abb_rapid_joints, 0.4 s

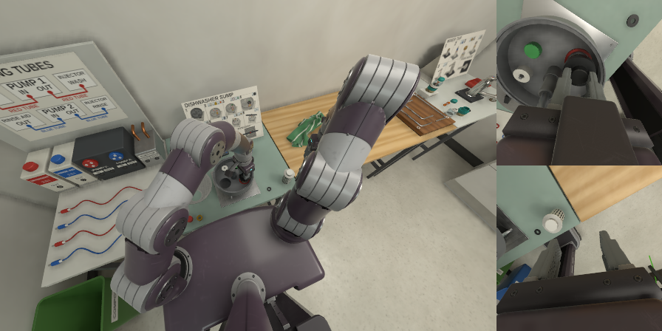R joints 49 9 27 110 0 34 150, 274 -438 1087, 0 1 -100, -33 -94 0, 63. L joints -48 41 21 85 0 33 -24, 353 -138 985, -1 0 -100, -95 -32 1, 27. Torso joints 830. Base. Camera 5 -28 1689, 47 -18 -86, -36 -93 0
T_ROB_R: MoveAbsJ [49.2,9.0,27.2,109.9,0.1,34.1,150.0], vmax, fine, tool0;
T_ROB_R: g_MoveTo 62.5;
T_ROB_L: MoveAbsJ [-48.0,40.8,21.2,84.9,0.4,33.4,-23.7], vmax, fine, tool0;
T_ROB_L: g_MoveTo 26.9;
Set_torso [829.6];
Set_base [0.0,0.0,0.0];

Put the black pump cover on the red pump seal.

T_ROB_R: MoveAbsJ [49.1,9.1,27.2,109.7,-0.4,34.2,150.6], vmax, fine, tool0;
T_ROB_L: MoveAbsJ [-47.8,42.6,21.8,84.1,0.1,31.4,-23.8], vmax, fine, tool0;
T_ROB_L: g_MoveTo 16.8;
Set_base [0.0,0.1,0.0];
